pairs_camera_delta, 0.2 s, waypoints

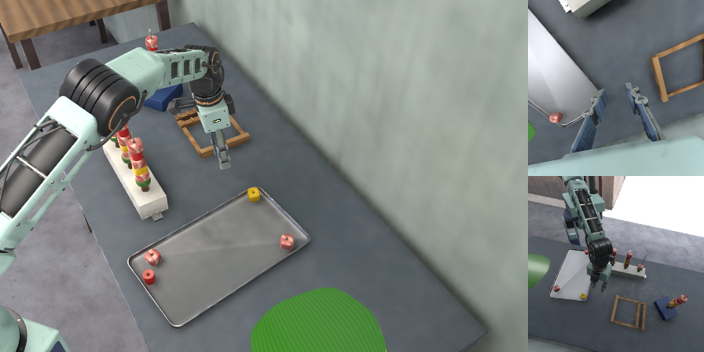R -105 -53 1329, 9 66 74, -33 -68 65, 42. Base. Camera 1042, 1 -68 -73

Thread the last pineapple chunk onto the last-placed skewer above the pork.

position x=+40 y=+27 z=-10 rotation rx=-1.0 ry=-0.7 rz=+3.7 | base forward=+0 left=+0 turn_left=+0.0
